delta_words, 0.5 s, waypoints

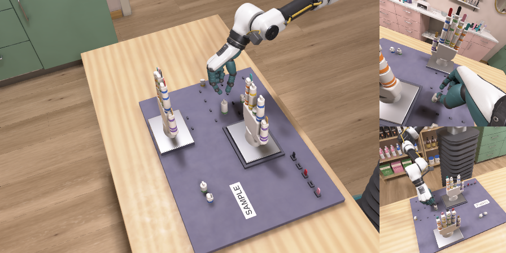R 28 825 842, 6 95 -32, -98 -1 -22, 2, tips 16 34 123, 16 59 124, 6 43 73, -10 40 65, -21 39 59. Base. Camera 1783, -7 76 65, 100 9 0

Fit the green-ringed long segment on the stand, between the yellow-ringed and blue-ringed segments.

R down 24 near 1 tipaway 18 ccw 6 tipleft 5 open 5t499497501i499504501m500500501r500500501l500500501 B500500500
